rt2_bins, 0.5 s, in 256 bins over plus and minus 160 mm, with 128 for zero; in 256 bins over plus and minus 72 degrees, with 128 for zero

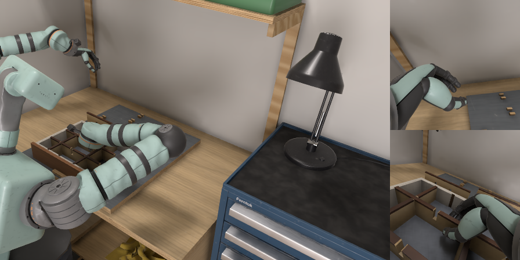R 476 65 67, 0 51 -86, 99 12 6, 22, tips 13 22 104, 18 56 105, 3 56 105. L 703 302 234, 21 -51 -84, -93 -38 0, 22, tips 13 -22 105, 18 -57 105, 3 -57 105. Base. Camera -238 -817 839, 72 46 -52, 58 -81 8

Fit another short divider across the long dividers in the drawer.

0 163 107 172 128 129 127 183 128 128 128 128 128 128 128 128 128 128 128 128 128 128 128 185 128 128 128 128 128 128 128 128 128 128 128 128
